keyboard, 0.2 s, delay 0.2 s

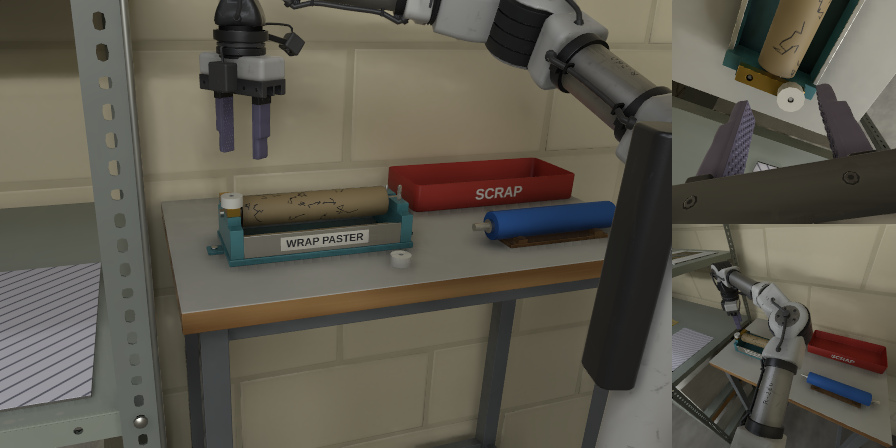R -121 195 809, -1 100 -1, 82 0 -57, 50. Camera 350, 1 35 94, 100 -3 0

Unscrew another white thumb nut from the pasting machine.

> f1 k1
